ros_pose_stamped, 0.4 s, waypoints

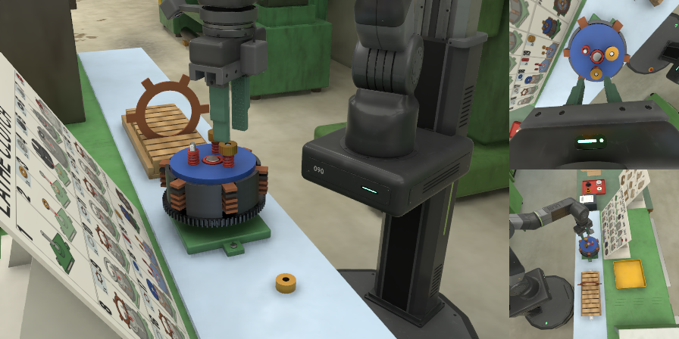R 567 89 165, 0 0 -100, -96 -29 0, 36. Base. Camera 1024 593 429, -64 -64 -43, -71 70 0
pose: {position: {x: 0.5666, y: 0.0893, z: 0.1653}, orientation: {x: -0.803, y: 0.596, z: 0.000, w: 0.000}}
gripper: {position: 0.0365}
base: {forward: 0.0000, left: 0.0000, turn_left: 0.000}

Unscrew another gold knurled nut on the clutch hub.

pose: {position: {x: 0.5640, y: 0.0795, z: 0.1417}, orientation: {x: -0.758, y: 0.652, z: 0.000, w: 0.001}}
gripper: {position: 0.0104}
base: {forward: 0.0001, left: 0.0000, turn_left: 0.000}
